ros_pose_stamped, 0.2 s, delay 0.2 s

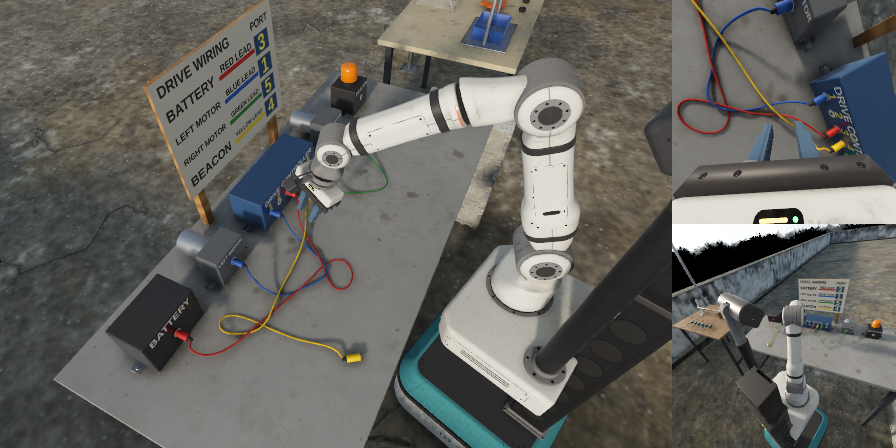R 519 286 108, 28 14 -95, 96 -8 27, 30. Base. Camera 13 724 852, 44 -47 -77, -74 -68 -1
pose: {position: {x: 0.5195, y: 0.2859, z: 0.1084}, orientation: {x: 0.718, y: 0.678, z: 0.154, w: 0.046}}
gripper: {position: 0.0305}
base: {forward: 0.0000, left: 0.0000, turn_left: 0.000}

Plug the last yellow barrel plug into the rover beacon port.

pose: {position: {x: 0.4855, y: 0.3140, z: 0.1075}, orientation: {x: 0.595, y: 0.783, z: 0.175, w: 0.058}}
base: {forward: 0.0000, left: 0.0000, turn_left: 0.001}
